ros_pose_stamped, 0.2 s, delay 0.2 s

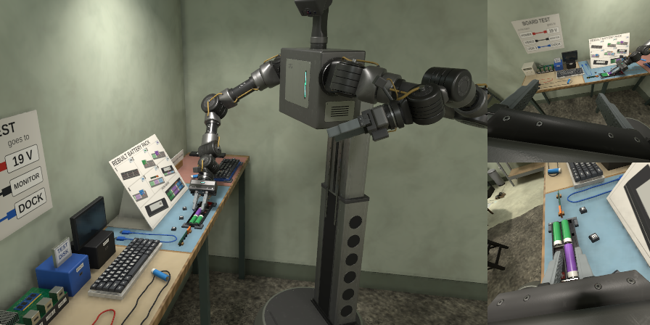R 522 -50 31, 37 69 -62, 89 -46 1, 25. L 283 564 470, 79 -47 -40, -60 -73 -32, 110. Base. Camera 773 1378 703, -28 -91 -31, -96 30 0
right_pose: {position: {x: 0.5221, y: -0.0500, z: 0.0315}, orientation: {x: -0.769, y: -0.468, z: -0.374, w: 0.224}}
right_gripper: {position: 0.0250}
left_pose: {position: {x: 0.2831, y: 0.5641, z: 0.4700}, orientation: {x: 0.753, y: -0.364, z: 0.545, w: 0.050}}
left_gripper: {position: 0.1100}
base: {forward: 0.0000, left: 0.0000, turn_left: 0.000}

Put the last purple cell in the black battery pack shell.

right_pose: {position: {x: 0.5210, y: -0.0539, z: 0.0440}, orientation: {x: -0.773, y: -0.461, z: -0.376, w: 0.220}}
right_gripper: {position: 0.0286}
left_pose: {position: {x: 0.2833, y: 0.5642, z: 0.4699}, orientation: {x: 0.753, y: -0.364, z: 0.545, w: 0.050}}
